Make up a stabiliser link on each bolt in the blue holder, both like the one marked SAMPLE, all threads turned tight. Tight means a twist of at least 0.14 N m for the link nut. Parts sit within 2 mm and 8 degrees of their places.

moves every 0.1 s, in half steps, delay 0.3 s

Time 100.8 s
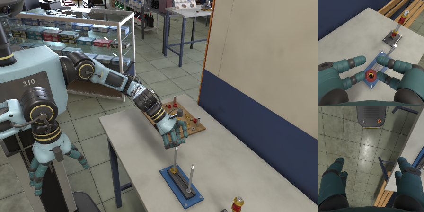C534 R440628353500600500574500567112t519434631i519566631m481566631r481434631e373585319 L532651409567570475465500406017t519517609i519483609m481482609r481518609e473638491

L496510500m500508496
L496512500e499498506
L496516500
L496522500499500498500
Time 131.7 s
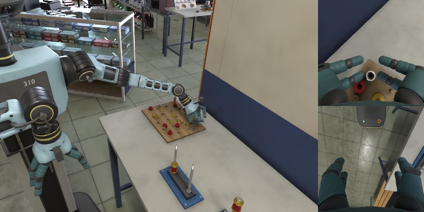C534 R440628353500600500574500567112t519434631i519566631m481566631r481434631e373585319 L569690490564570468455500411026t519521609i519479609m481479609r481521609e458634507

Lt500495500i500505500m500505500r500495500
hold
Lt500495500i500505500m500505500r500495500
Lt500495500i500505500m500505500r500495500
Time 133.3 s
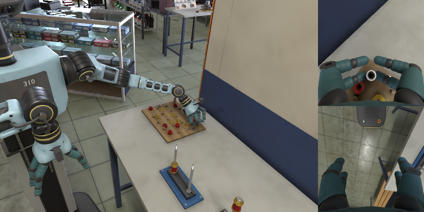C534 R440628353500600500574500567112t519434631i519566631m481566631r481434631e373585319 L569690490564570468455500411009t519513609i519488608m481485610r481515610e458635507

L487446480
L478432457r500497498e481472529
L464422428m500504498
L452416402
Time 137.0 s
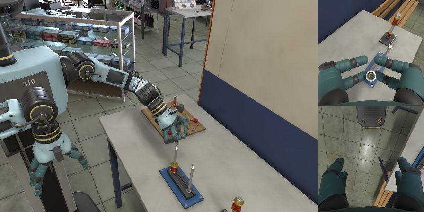C534 R440628353500600500574500567112t519434631i519566631m481566631r481434631e373585319 L532646409565570469457500410010t519513609i519487609m481486609r481513609e471640491

L494510502
L496510500
L497514502
L497518502
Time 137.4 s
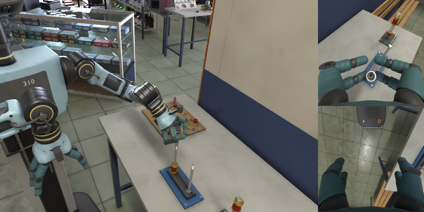C534 R440628353500600500574500567112t519434631i519566631m481566631r481434631e373585319 L531647409565569469457500410010t519513609i519487609m481486609r481513609e468644489

L496526500
L496538500
L497552499
L498566501m500508496r500492495
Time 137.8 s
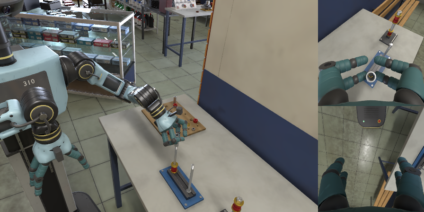C534 R440628353500600500574500567112t519434631i519566631m481566631r481434631e373585319 L531650409565569469457500410010t519513609i519487609m481486609r481513609e467645489

L497576502
L494580502e472516508
L496576500e475512506
L496566500e480510506
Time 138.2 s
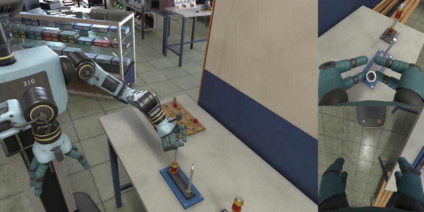C534 R440628353500600500574500567112t519434631i519566631m481566631r481434631e373585319 L531659409565569469457500410010t519513609i519487609m481487609r481513609e462647490

L496554500
L497540502m500508495
L496526500t500508500i500492500m500499495r500501495
L496514500m500497495r500502495
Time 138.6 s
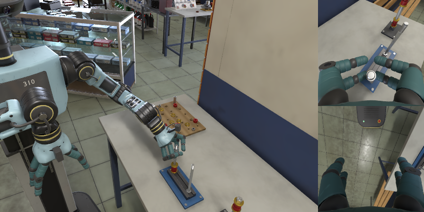C534 R440628353500600500574500567112t519434631i519566631m481566631r481434631e373585319 L531670409565569469457500410010t519513609i519487609m481487610r481514610e459649491

Lm500496496r500503496
Lm500496498r500503498
Lm500496501r500504501
Lm500496503r500505503
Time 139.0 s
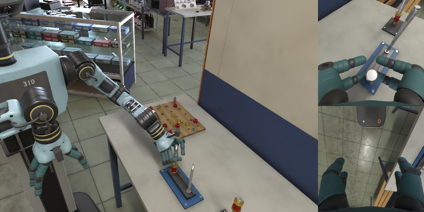C534 R440628353500600500574500567112t519434631i519566631m481566631r481434631e373585319 L531675409565569469457500410022t519520609i519481609m481485606r481515606e457650491

hold
Lr500503503
hold
Lm500499501
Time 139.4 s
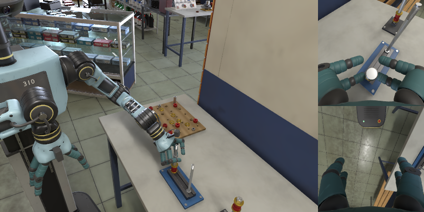C534 R440628353500600500574500567112t519434631i519566631m481566631r481434631e373585319 L531675409565569469457500410026t519521609i519479609m481481607r481519606e457650491

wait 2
L484494508t500505501i500495501m500495501r500504501
L467488516
L443480527
L427474537e457488544
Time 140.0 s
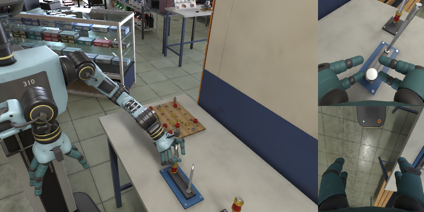C534 R440628353500600500574500567112t519434631i519566631m481566631r481434631e373585319 L531675409565569469457500410026t519521609i519479609m481479609r481522609e457650491

L424470563502498499500e440478562
L432472591503496501500e422466575
L467480623502494503500e413456579
L504492647503490505500e411448573
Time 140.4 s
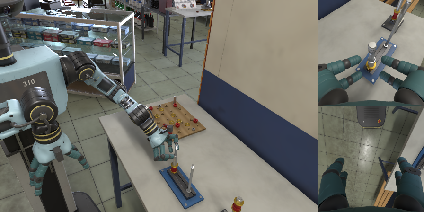C534 R440628353500600500574500567112t519434631i519566631m481566631r481434631e373585319 L521672414565569469457500410035t519526610i519474610m481475610r481525610e450648498

L530502663503488505500e417446563
L545508671505488504500e420460542
L545514675505486504500e415490512
L537518678505486504500e417514489
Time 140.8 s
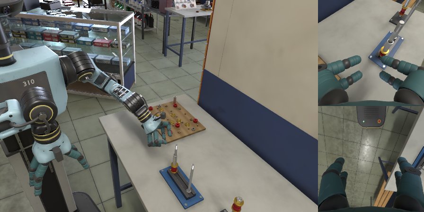C534 R440628353500600500574500567112t519434631i519566631m481566631r481434631e373585319 L518670432564571471460499409035t519526610i519474610m481475610r481525610e440643508

L524524679503484505500e418524476
L508530680503484505500e426524473
L490534677503484505500e429524467
L473540674503484505500e435514473
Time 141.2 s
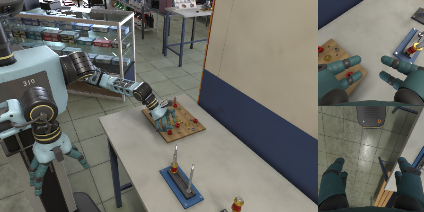C534 R440628353500600500574500567112t519434631i519566631m481566631r481434631e373585319 L526673462564574477466500406035t519526610i519474610m481475610r481525610e423640511

L458542662503486505500e438512470
L450544645503486505500e446510471
L447542622502488503500e453506475
L451542598502490503500
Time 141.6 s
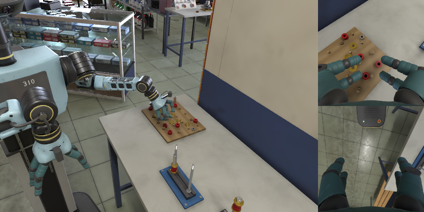C534 R440628353500600500574500567112t519434631i519566631m481566631r481434631e373586319 L524678486563576482473500404035t519526610i519474610m481475610r481525610e415643508

L460540571
L470536545
L483524525501498502500
hold
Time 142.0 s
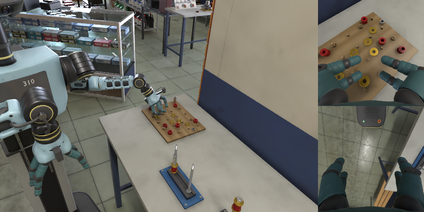C534 R440628353500600500574500567112t519434631i519566631m481566631r481434631e373586319 L517685505562577486478500402035t519526610i519474610m481475610r481525610e407643504

L493504504
L496500500500498500500
L496498500
hold
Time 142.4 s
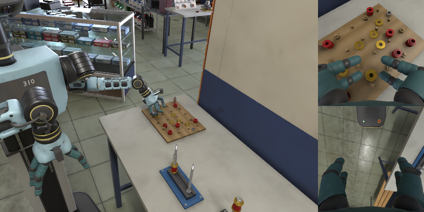C534 R440628353500600500574500567112t519434631i519566631m481566631r481434631e373586319 L514689510562578487479500402035t519526610i519474610m481475610r481525610e405643503

L498498501
L498500504500498504500
L498504508501494509500
L498508515502490515500
L500510522503486519500
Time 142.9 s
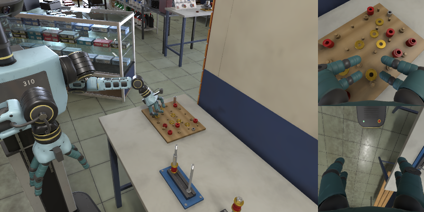C534 R440628353500600500574500567112t519434631i519566631m481566631r481434631e373586319 L514689510562578488480500402035t519526610i519474610m481475610r481525610e405643503

L500512526503482524500
L498514527504480526500
L499514524504480526500
L500512522502484522500
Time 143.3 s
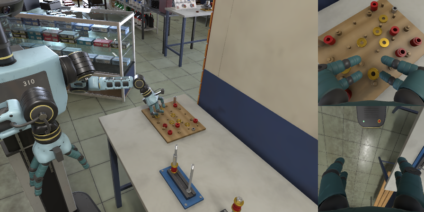C534 R440628353500600500574500567112t519434631i519566631m481566631r481434631e373586319 L514690512556583491485500401035t519526610i519474610m481475610r481525610e409643505

L495514515501488516500
L494516509
L493516504
L494514502
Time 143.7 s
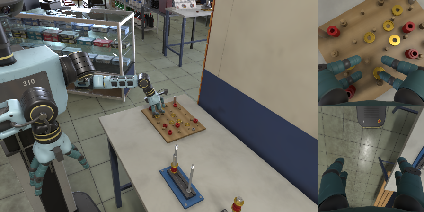C534 R440628353500600500574500567112t519434631i519566631m481566631r481434631e373586319 L514693516546589497494500400035t519526610i519474610m481475610r481525610e413642507

L500510500
L504506500
L510504501
L513502501
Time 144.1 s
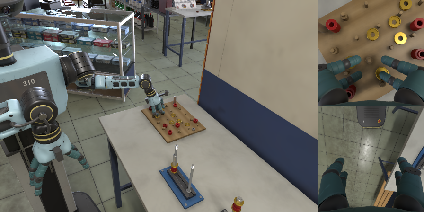C534 R440628353500600500574500567112t519434631i519566631m481566631r481434631e373586319 L514696517542591499497500400035t519526610i519474610m481475610r481525610e414643507

L512502500
L509498499
L504488500
L502476499
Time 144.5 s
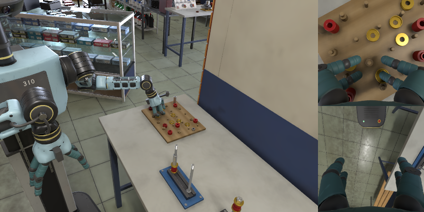C534 R440628353500600500574500567112t519434631i519566631m481566631r481434631e373586319 L515697517542591499497500400035t519526610i519474610m481475610r481525610e417643507

L497472495500504493500
L494472487500510486500
L489476479499516477500
L487478473499520472500
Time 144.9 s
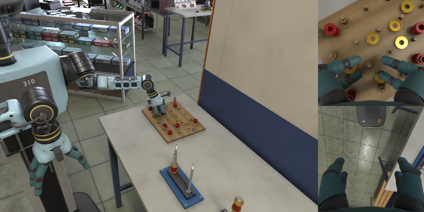C534 R440628353500600500574500567112t519434631i519566631m481566631r481434631e373586319 L516696517542591499497500400035t519526610i519474610m481475610r481525610e417643508

L486480474496520472500
L487482475496518474500
L490486480496516479500
L493490485496512483500
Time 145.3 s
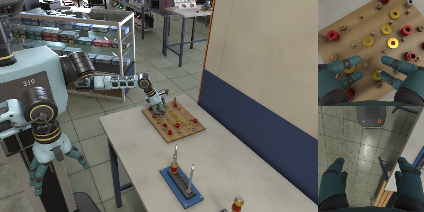C534 R440628353500600500574500567112t519434631i519566631m481566631r481434631e373586319 L516691513552585494489500401035t519526610i519474610m481475610r481525610e410643505

L495492492
hold
hold
hold
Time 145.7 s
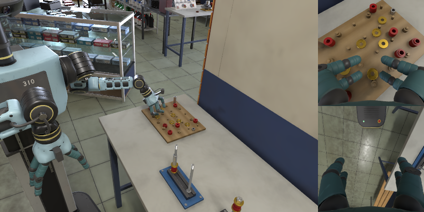C534 R440628353500600500574500567112t519434631i519566631m481566631r481434631e373586319 L515689510560579489482500402035t519526610i519474610m481475610r481525610e406644503

hold
L492500498t500499499i500502499m500502499r500498499
L487500499t500497499i500505498m500505498r500495498
L487500499t500499499i500502499m500502499r500498499
Li500499500m500499500r500501500
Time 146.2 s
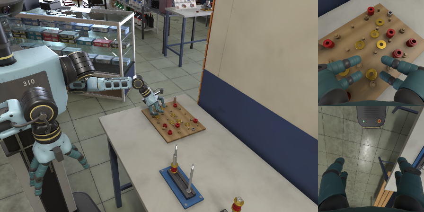C534 R440628353500600500574500567112t519434631i519566631m481566631r481434631e373586319 L514689510562578487480500402035t519526610i519474610m481475610r481525610e405644503

Li500498501m500498501
hold
hold
L496510500
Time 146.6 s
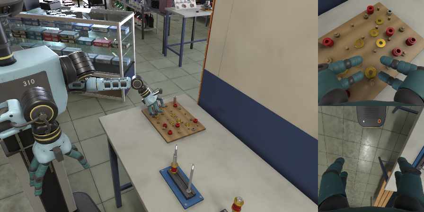C534 R440628353500600500574500567112t519434631i519566631m481566631r481434631e373586319 L513689510562578487480500402031t519524609i519477609m481477609r481523609e404644502

L496520500
L496530500
L496534500t500494501i500505500m500506500r500494500
L497530499t500488501i500512500m500512500r500488500
L497524499t500488500i500512500m500512500r500488500
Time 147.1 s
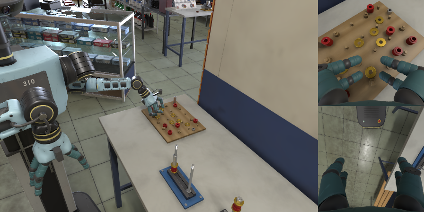C534 R440628353500600500574500567112t519434631i519566631m481566631r481434631e373586319 L513691510562578487480500402033t519524609i519475610m481476609r481525609e404644502

Lt500499499i500502499m500502499r500498499
Lt500498497i500505496m500506496r500494496
L498506501t500496496i500507494m500510493r500490493
Lt500492495i500511493m500513492r500488492
